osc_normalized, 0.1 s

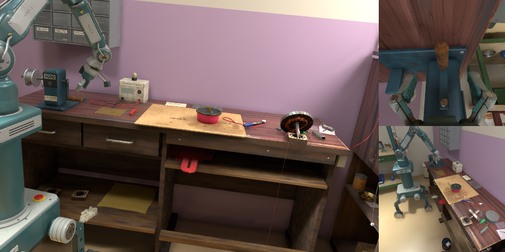R 454 -60 95, -4 50 -87, -99 -10 -1, 70. Base. Camera -860 -819 435, 94 18 -31, 21 -97 9

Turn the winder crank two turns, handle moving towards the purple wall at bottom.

[-0.007, 0.004, -0.008, 0.000, 0.000, 0.000, -0.74, 0.000, 0.000, 0.000]
